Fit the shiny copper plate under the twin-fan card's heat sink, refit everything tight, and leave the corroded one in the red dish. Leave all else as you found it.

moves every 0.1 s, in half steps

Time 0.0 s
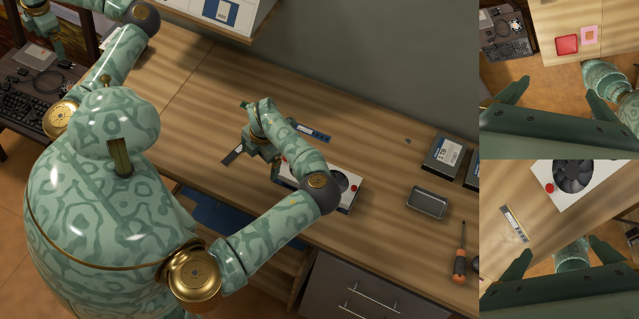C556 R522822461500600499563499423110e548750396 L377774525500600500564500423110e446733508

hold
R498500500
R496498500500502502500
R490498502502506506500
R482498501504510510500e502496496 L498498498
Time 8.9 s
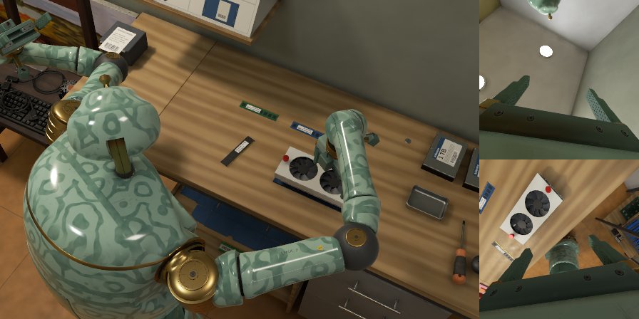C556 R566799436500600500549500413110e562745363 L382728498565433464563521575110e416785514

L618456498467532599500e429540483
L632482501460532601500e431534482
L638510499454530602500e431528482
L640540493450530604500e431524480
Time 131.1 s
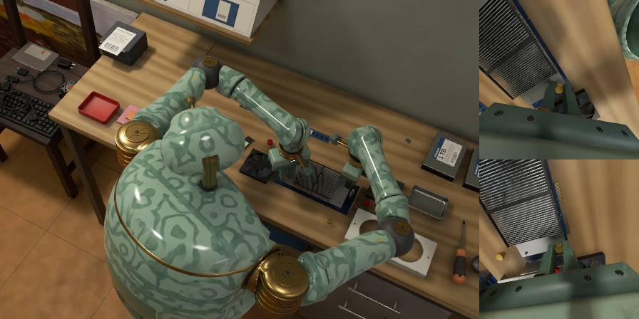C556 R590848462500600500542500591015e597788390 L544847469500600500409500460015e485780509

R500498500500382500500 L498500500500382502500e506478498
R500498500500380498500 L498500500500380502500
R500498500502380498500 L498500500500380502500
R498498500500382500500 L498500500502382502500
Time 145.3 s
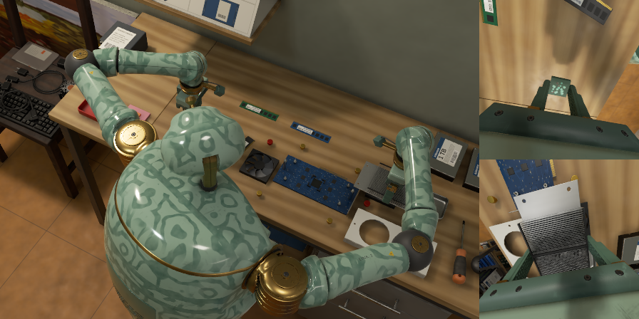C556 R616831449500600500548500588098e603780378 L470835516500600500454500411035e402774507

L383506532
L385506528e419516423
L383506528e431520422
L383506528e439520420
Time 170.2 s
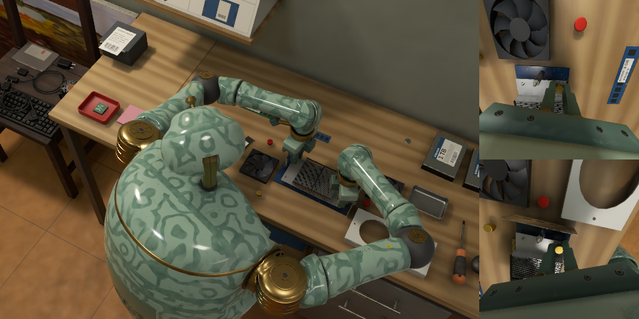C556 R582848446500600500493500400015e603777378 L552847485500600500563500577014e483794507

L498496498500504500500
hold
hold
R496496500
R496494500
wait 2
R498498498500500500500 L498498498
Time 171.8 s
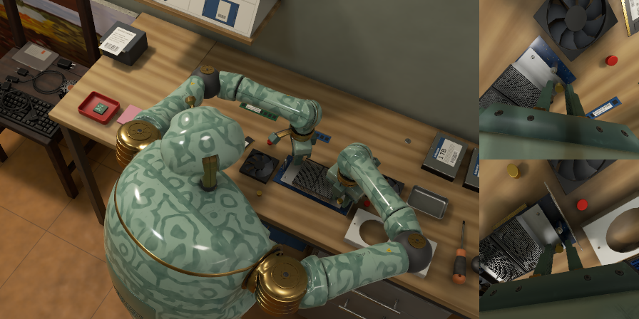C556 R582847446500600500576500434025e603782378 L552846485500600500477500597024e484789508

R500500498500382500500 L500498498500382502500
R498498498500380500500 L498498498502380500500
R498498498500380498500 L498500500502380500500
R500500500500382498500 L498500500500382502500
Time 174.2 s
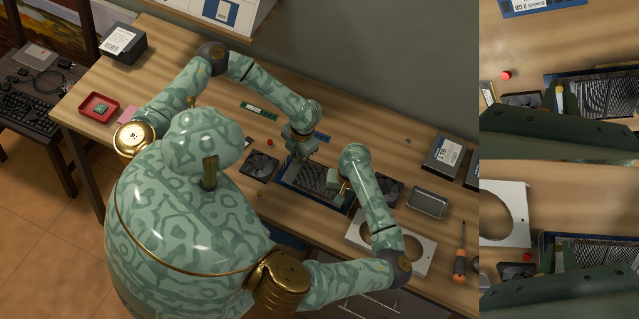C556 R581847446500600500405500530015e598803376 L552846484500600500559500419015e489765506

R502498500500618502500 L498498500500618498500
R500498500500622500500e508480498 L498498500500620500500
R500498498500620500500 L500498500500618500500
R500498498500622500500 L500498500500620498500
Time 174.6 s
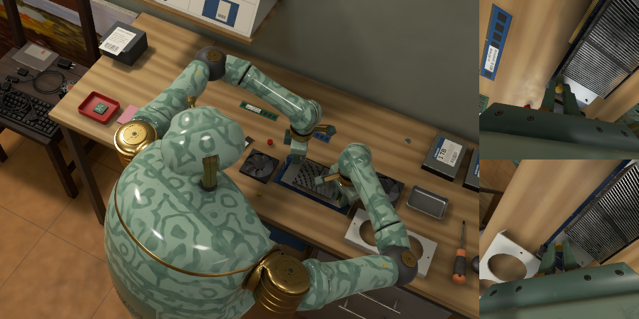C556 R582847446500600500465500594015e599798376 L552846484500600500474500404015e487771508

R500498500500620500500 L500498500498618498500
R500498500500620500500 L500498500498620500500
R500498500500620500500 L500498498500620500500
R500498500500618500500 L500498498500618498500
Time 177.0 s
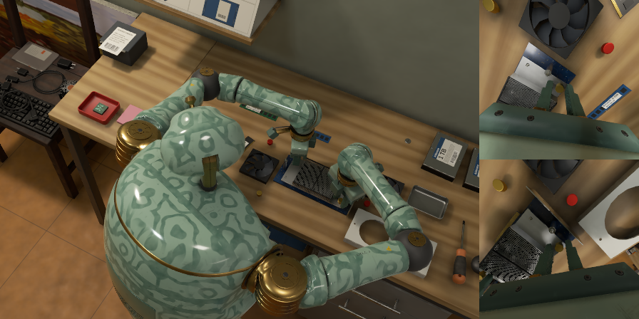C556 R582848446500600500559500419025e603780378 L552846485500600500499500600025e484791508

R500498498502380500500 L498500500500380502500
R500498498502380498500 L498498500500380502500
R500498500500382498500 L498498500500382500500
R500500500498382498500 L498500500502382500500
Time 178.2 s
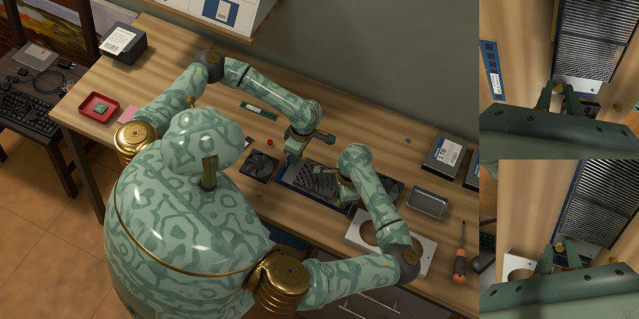C556 R582848446500600500482500598025e600796376 L552846485500600500457500410025e487774508

R500500500500382500500 L498500500500382500500
R498498500500380500500 L498498500500380500500
R500498500502382498500e490530500 L498498500500382502500
R500500498500382498500 L498498500500382502500e512462488
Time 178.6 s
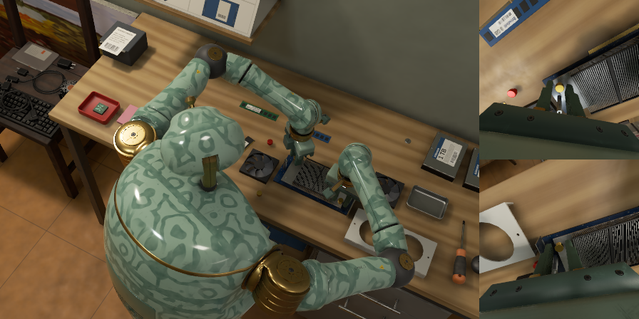C556 R582848446500600500412500547025e598801376 L552847485500600500544500410025e488768507

R500500498500380500500 L500498500502380500500
R498498500500388500500 L500498498502388500500
R498498500500430500500 L498500498500430500500
L500498500500478500500
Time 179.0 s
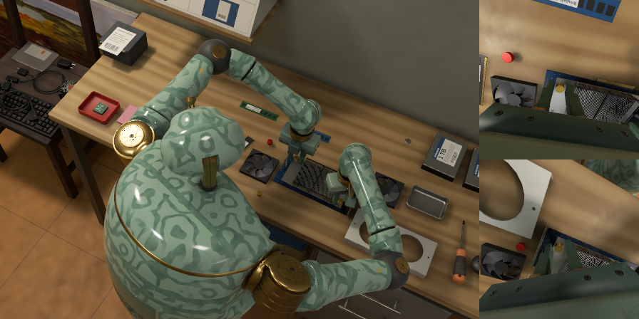C556 R582847446500600500401500485025e596805377 L552846484500600500589500455025e490761505

hold
L498498500500500500500
R500498500500500498500
R500500500500508498485 L498500500500508500485
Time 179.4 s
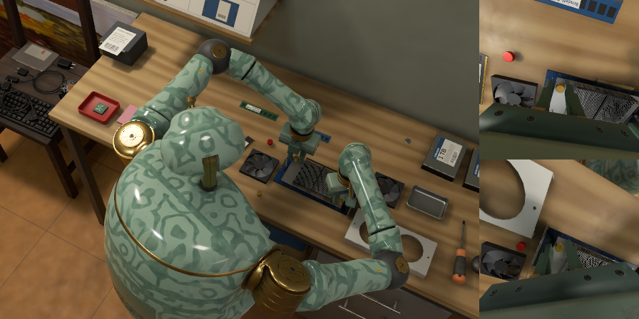C556 R582848446500600500401500485024e596805377 L552846485500600500589500455025e490761505

R498500498500550500500 L500500498500550500500
R500498498500594502500e508484496 L500500498498596500500
R500498498500616500500 L500498500498618498500
R500498498500620500500 L500498500500618498500
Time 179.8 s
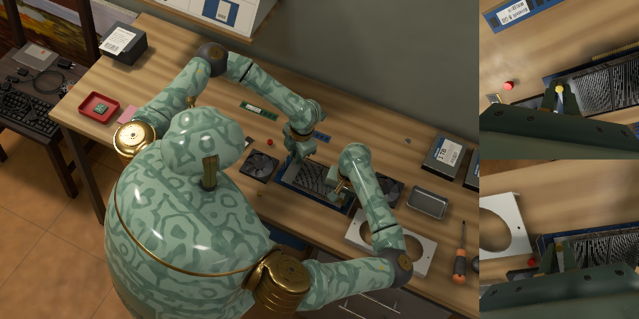C556 R581848446500600500414500551015e598802376 L552846484500600500539500408015e488766507

R500498498500622500500 L500498500500620498500
R500498498500620500500 L500498500500620500500
R500498498500618500500e506480498 L500498498498618500500
R500498498500618500500 L500498498498618498500
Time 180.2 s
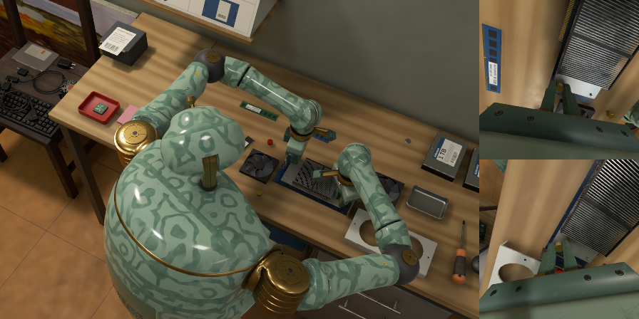C556 R582848446500600500487500599015e600797376 L552847485500600500452500412015e487773508

R500498498500620500500 L500498498498618498500
R500498498500618500500 L500498498500618498500
R500498498500620500500 L500498498500620498500
R500498498500618500500 L500498498498618500500e498520500
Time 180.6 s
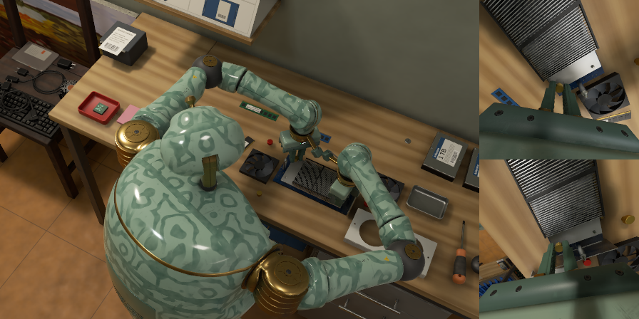C556 R582848446500600500569500572015e601791377 L552847485500600500402500482015e485780509

R500498498502618500500 L500498496498620500500
R500498498502620500500 L500498496500620498500
R500498500500620500500 L500498498500620498500
R500498500500618502500e502484504 L500498498498618498500
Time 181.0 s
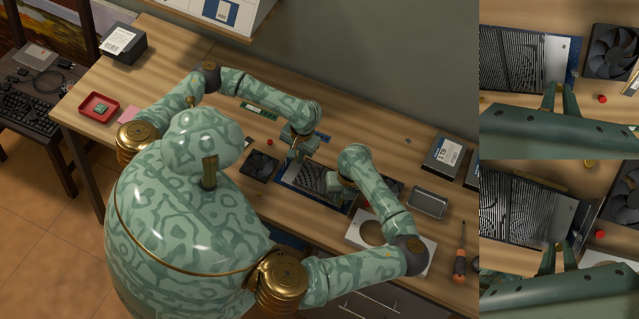C556 R582848446500600500600500491015e602786377 L552847485500600500425500566015e485785509

R500498500500620502500 L500498498498620498500
R500498498500620500500 L500498498500620498500
R500498498500618500500 L500496498500618498500
R498498498500618500500 L500496498500618498500
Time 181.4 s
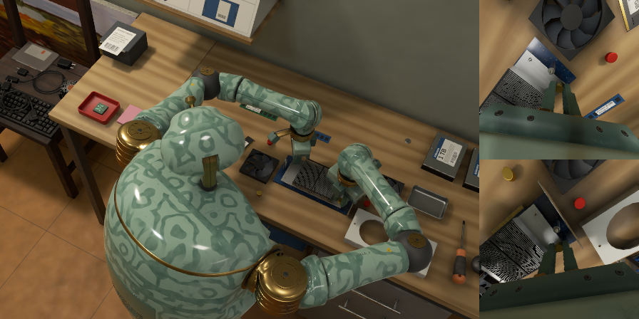C556 R582848446500600500554500416015e603781378 L552847485500600500505500600015e484791508

R498498500500618500500 L500496498500618500500
R498498500500610500500 L500496500500610500500
R498498498500568500500 L500496500498568498500
R498498498500526500500 L498496498498526500500
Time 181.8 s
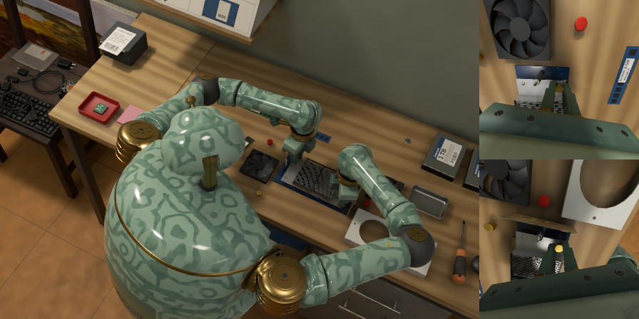C556 R582848446500600500494500400015e603777379 L552847485500600500563500577015e483795507

L498496498500504500500
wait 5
L498494500
hold
hold
R498498498500450500510 L498494500500450500510
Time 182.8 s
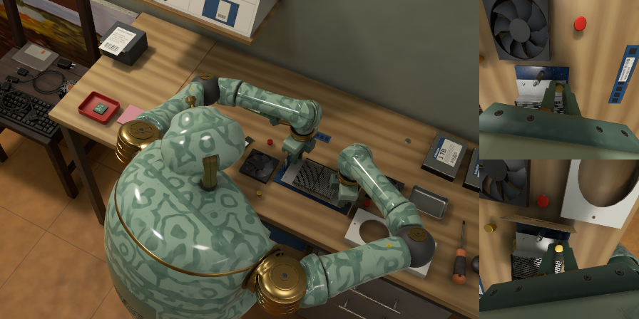C556 R582848446500600500493500400015e603777379 L552847484500600500564500577015e483795507

R498498498500400500500 L498494500500400500500
R500500500500382498500 L498496498500382502500
R500500500500380498500 L500500498500382502500
R500500500500382500500 L500500500500382502500
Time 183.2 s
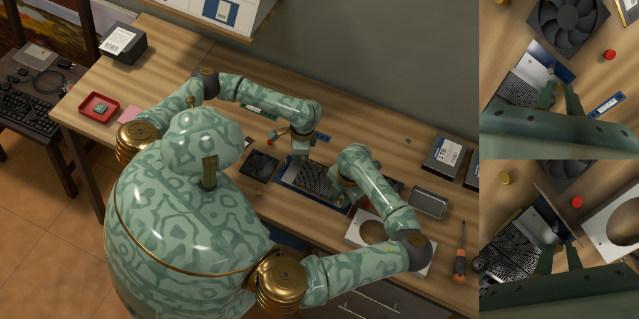C556 R582848446500600500568500427025e603781378 L552846484500600500488500599025e484790508

R500498500500382500500e498530494 L498500500500380500500
R500498498500382500500 L498500498502382500500
R498500498500380498500 L498498498500380502500
R500500500500382498500 L498498498500382502500
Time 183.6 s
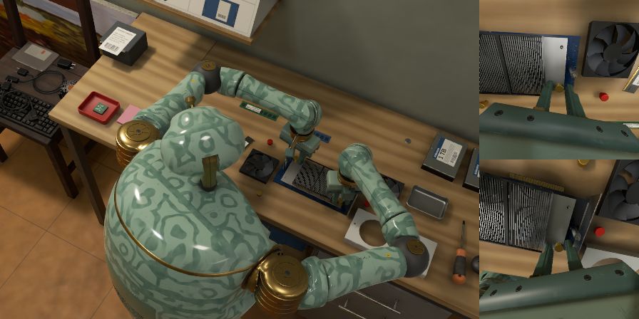C556 R582848446500600500600500507025e602787377 L552846484500600500415500553025e484784509

R500498500500380498500 L498498500500380502500
R500498500500382500500 L500498500500382500500
R498500498500380500500 L500498500502382500500
R498500500500382498500 L498500500500382502500e508466498
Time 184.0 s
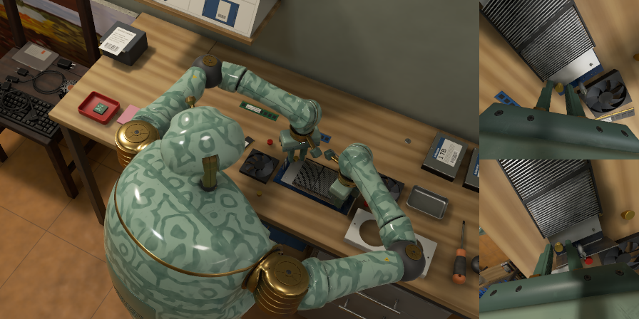C556 R582848446499600500557500582025e601792376 L552846485500600500406500467025e485779509

R498498500500380498500 L498500500500380502500
R500498500500380498500 L500498500500380502500
R500498500500382500500e490528500 L498498498500382500500
R498500498500382500500 L498498500502382500500
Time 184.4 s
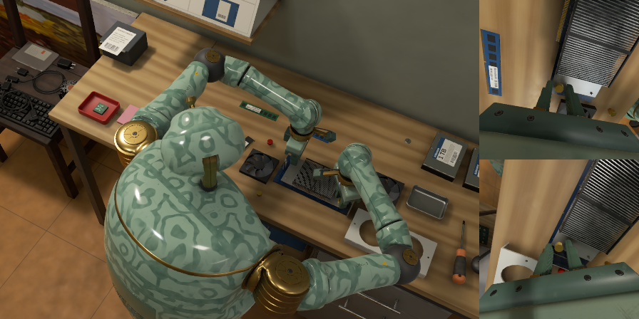C556 R582848446500600500471500596025e600797376 L552846484500600500468500405025e487772508

R498500498500382498500 L498498500502380502500
R500500500500382498500 L500498500500382502500
R500498500500382500500 L500498500500384500500
R498498500500380500500 L498500498500382500500
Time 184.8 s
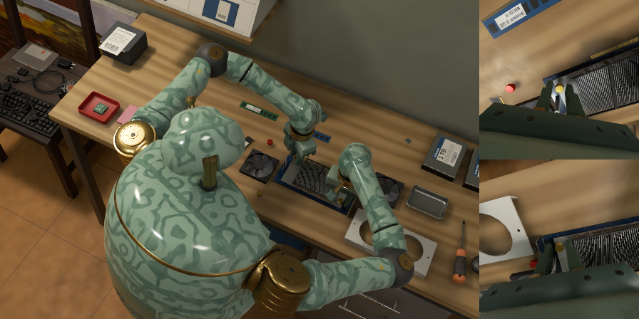C556 R582848446500600500407500537025e598802376 L552846485500600500554500416025e489765507

R500498500500390500500e488528502 L498498498500390500500
R500500498500432500500 L500498500500430500500
R500500498500474500500 L500498500500474500500
hold
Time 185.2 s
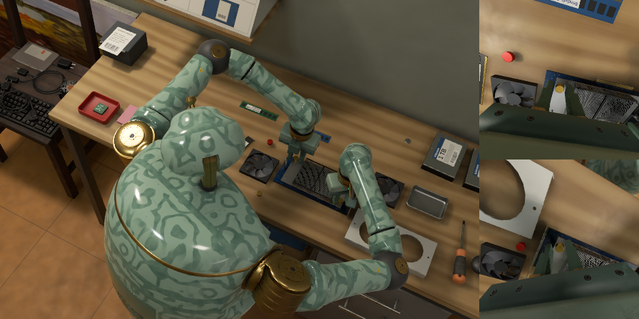C556 R582848446500600500401500484025e596806377 L552846485500600500589500455025e490761505

hold
R498500500 L498500500
hold
R498498500500528500482 L498500498500526500482
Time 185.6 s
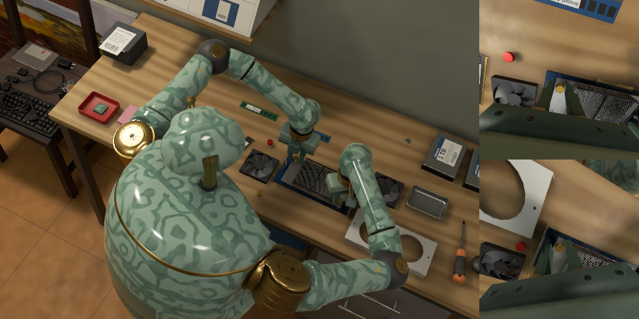C556 R582848446500600500401500487025e596806377 L552846485500600500588500453025e490762506

R498498500500576500500 L500498498500574500500
R500498500500608500500 L500498500500608500500e494524508
R500498498500616500500 L500498500500618498500
R500498498500618500500 L500498500500618498500
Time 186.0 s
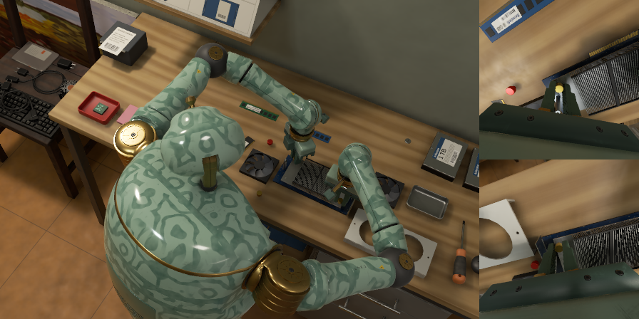C556 R581848446500600500420500561014e598801376 L552846484500600500529500404014e488767507

R500498498500620500500e508480498 L500498500498618500500
R500498498500620500500 L500498500498620500500
R500498498500618500500 L500498498498618498500
R500498498500618500500 L500498498498618498500
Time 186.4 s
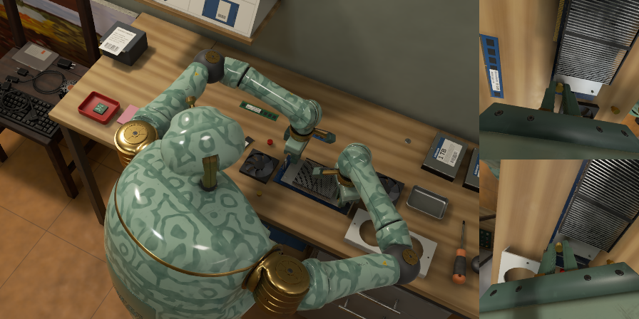C556 R581848446500600500498500600014e600796376 L552847485500600500443500418014e487774509

R500498498500618500500 L500498498498618498500
R500498498500618500500 L500498498498618498500
R500498498500620500500 L500498498500620498500e496520502
R500498498500620500500 L500498498500620498500
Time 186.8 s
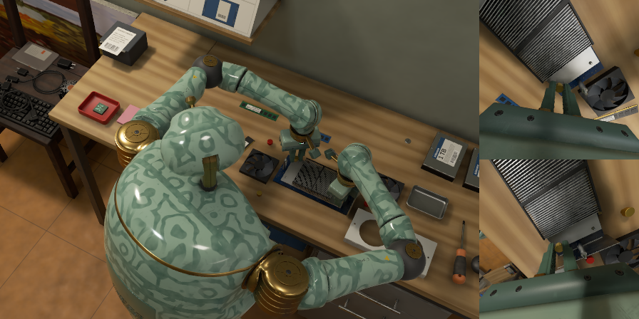C556 R582848446500600500577500563014e602791377 L552847485500600500400500494014e485780509

R500498498500620500500e504482500 L500498498500620500500
R500498498500618500500 L498498498500618500500
R500498498502618500500 L498498498498618498500
R500498498502618500500 L500498498498618498500
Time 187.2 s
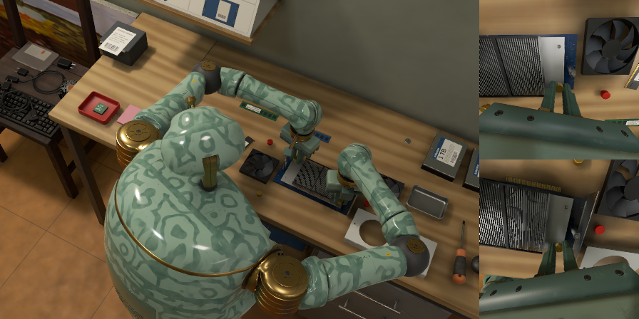C556 R582848446500600500598500479014e602786377 L552847485500600500433500574014e484785509

R498498498500618502500 L500498498500618498500
R498498498500620502500 L500498498500620498500
R498498498500620502500 L500498498500618500500
R498498498500620500500 L500498498498620500500
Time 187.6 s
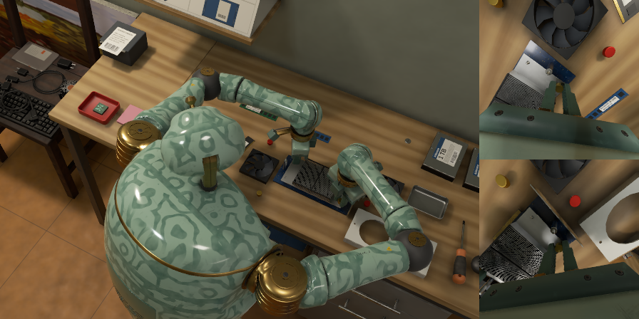C556 R582848446500600500545500411014e603780378 L552847485499600501515500599014e484791508

R498498500500620500500 L498498498498620498500
R500498500500594500500 L498498498498594498500
R498498500502546500500 L498498498500548500500
R498498500502512500500
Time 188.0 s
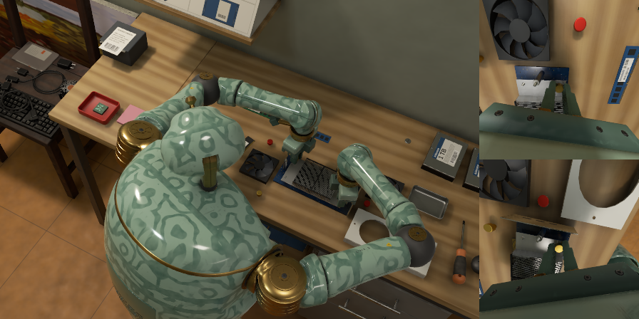C556 R582848446500600500494500400014e603776379 L552847485500600501564500577014e484795507

hold
hold
R498498500500500500510 L500498498500500500510
hold
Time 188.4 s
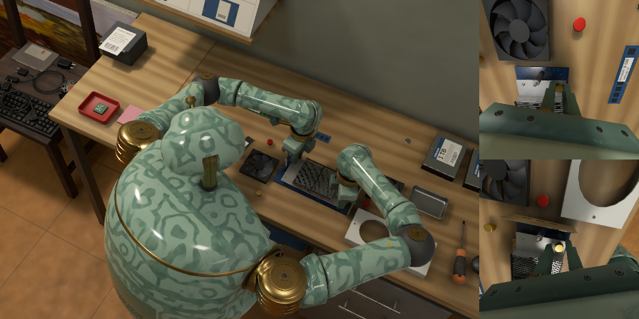C556 R581848446500600500494500400024e603776379 L552847485500600501564500577025e484795507

hold
hold
R500484498500480500500 L498484500500482500500
R500456498500444500500e502494492 L498456500500450500500
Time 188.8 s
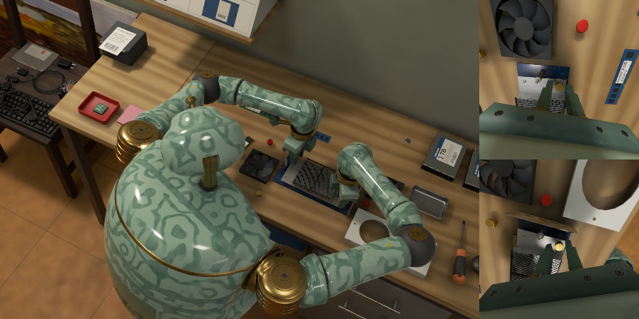C556 R582845446500600500505500400024e603776379 L552844485500600500555500583024e484794507

R502440504500414500500 L492438494500420500500
R509442516500396500500 L481438481500400500500
R521456535500388498500 L465454467500390502500
R532474553500384498500 L448476450500386502500
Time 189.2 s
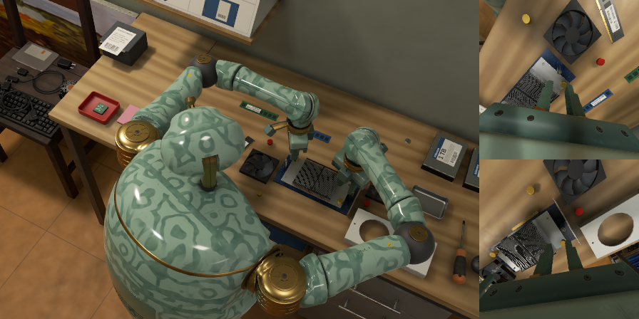C556 R585834452500600500575500434024e602775380 L547833479500600500483500598024e483780510

R540490565500384500500 L434490438500386502500
R542496572500386498500 L430498434500388502500
R544500572500386498500 L430500434500386502500
R544504572500386498500 L430500434500384502500
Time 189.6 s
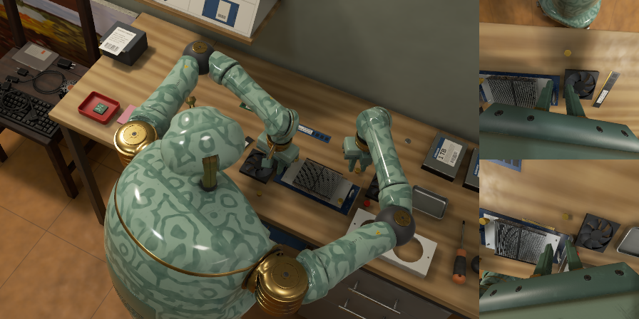C556 R594834467499600499599501513024e596781393 L533832465500600501414500552024e480769512

R534516559502386498500 L438514442500386502500
R525536543502384498500 L452534454500386502500
R517552525502392496500 L471550471500394500500
R508560512502404496500 L488560488500408500500
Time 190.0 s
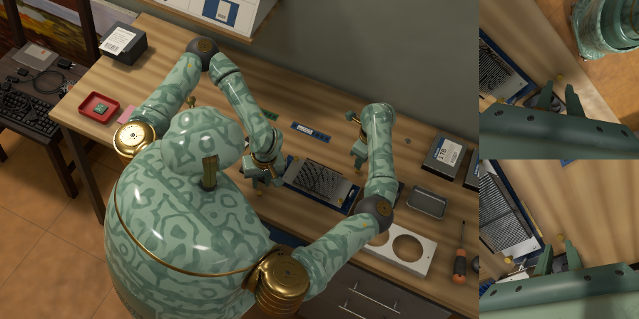C556 R599842475499600499557501582024e587788404 L524841456500600501404501473024e482764511

R502550502502432498500 L496548496500436500500
R500524500502468498500 L498524498498470500500
hold
L498498498500500500500
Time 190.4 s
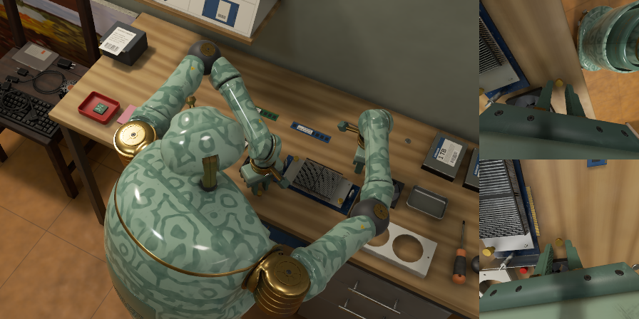C556 R599847476500600500537500593024e586792404 L524846456500600500412500453024e483767510

hold
R500500500500500500500
hold
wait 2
L500500500
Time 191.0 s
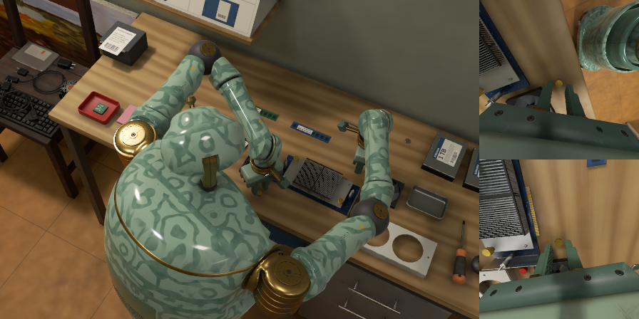C556 R599847476500600500537500593024e586792404 L524846456500600500412500453024e483767510

L500502500
hold
L500500500
hold
hold
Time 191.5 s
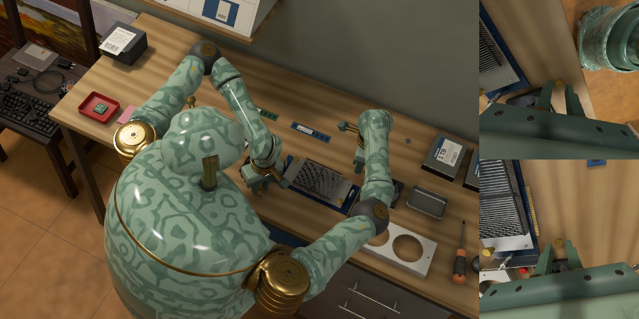C556 R599847476500600500537500593024e586792404 L524846456500600500412500453024e483767510

R498512498 L498512500
R498524500 L498524500
R500528500 L500526500
R500522500 L500522500
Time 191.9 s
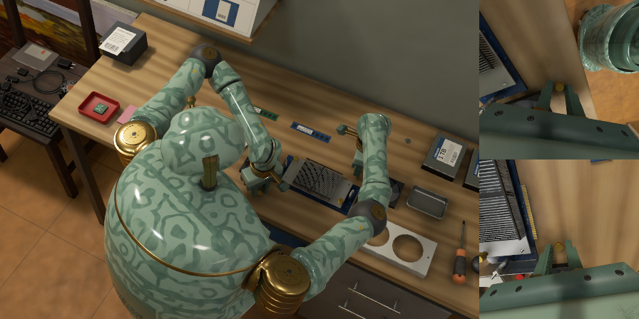C556 R599852476500600500537500593024e585794405 L524851456500600500412500453024e484770510

R498512498 L498512498
hold
hold
hold
R500498500500500500485 L500500500500500500485
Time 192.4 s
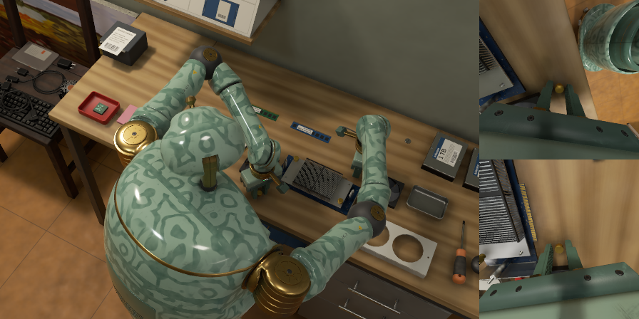C556 R598853476500600500537500593024e584795405 L524852456500600500412500453024e484772510

hold
hold
hold
R500496500500494500500 L500496498500494500500
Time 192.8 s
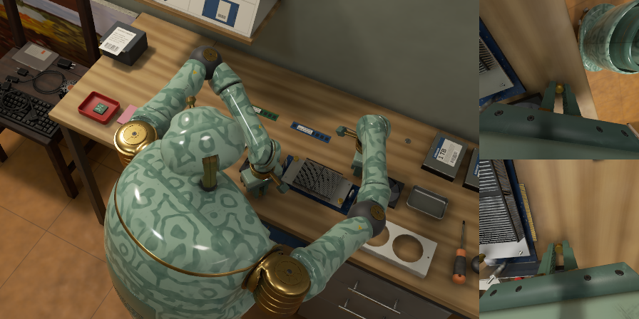C556 R599853476500600500537500593015e584795405 L524852456500600500412500453015e484772510

R500482498500458500500 L500478500500460500500
R498464498500420500500 L500460500500422500500
R496458496500402498500 L506454502502404502500
R494464492500400498500 L512462508502398502500
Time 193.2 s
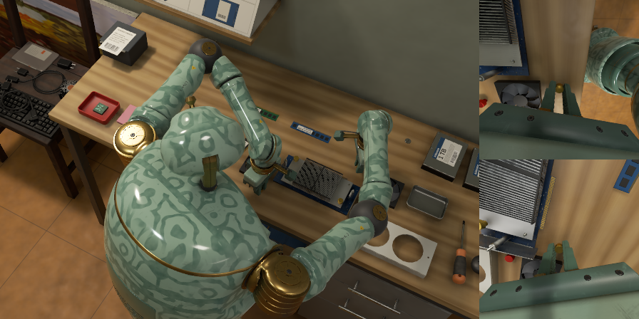C556 R598847476500600500488500599015e585793404 L525845457500600500444500417015e484764509

R492472486500400500500 L521474515500398500500
R489480482500398500500 L529484519500398500500
R483488475500398500500 L537494523502398500500
R481494471498400500500 L543500526502398500500
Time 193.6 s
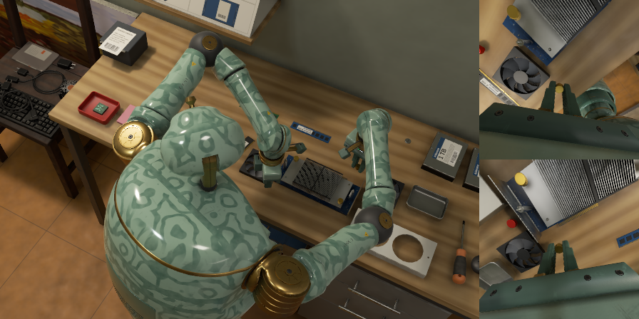C556 R596843472500600501423500563015e588795400 L531842461500600500517500401015e486756507

R479500465498398500500e517516469 L545504526500396500500
R475504463500398500500 L545504528500398500500
R475504463500400500500 L543504528502404500500
R477504467498412500500 L539502523502416500500
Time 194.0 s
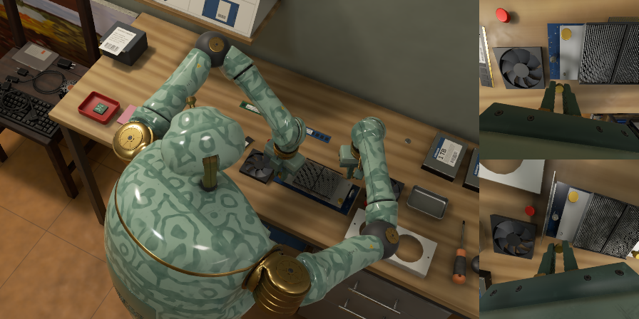C556 R591843464500600501400500493015e592800392 L541843467499600500580500440015e490752503

R487502480498446500500 L524500513502448498500
R494500494500482500500 L506500504500482498500
hold
R498498500500500500500
